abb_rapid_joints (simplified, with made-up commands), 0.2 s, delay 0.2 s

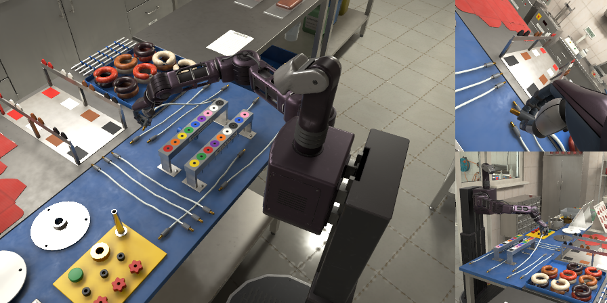R joints 88 37 -96 79 62 -60 48, 635 -166 155, -4 -6 -100, 100 5 -5, 10, tips 12 28 105, 20 50 106, 6 52 105, -9 36 47, -19 35 43. Torso joints 754. Base. Camera -49 616 1077, 29 -62 -73, -90 -43 0
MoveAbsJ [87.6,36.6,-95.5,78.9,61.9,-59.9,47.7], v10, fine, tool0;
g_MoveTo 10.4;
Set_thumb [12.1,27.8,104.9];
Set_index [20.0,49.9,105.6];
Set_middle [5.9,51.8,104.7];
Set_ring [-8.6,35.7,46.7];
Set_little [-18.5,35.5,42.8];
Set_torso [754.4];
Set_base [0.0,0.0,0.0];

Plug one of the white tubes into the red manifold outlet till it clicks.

MoveAbsJ [88.4,36.5,-95.9,78.8,62.5,-60.7,46.8], v20, fine, tool0;
g_MoveTo 0.0;
Set_thumb [15.9,47.9,97.8];
Set_index [17.8,38.2,101.0];
Set_middle [5.3,44.5,101.5];
Set_ring [-8.7,35.8,46.3];
Set_little [-18.0,35.1,42.9];
Set_torso [753.3];
Set_base [-0.3,-0.1,0.0];
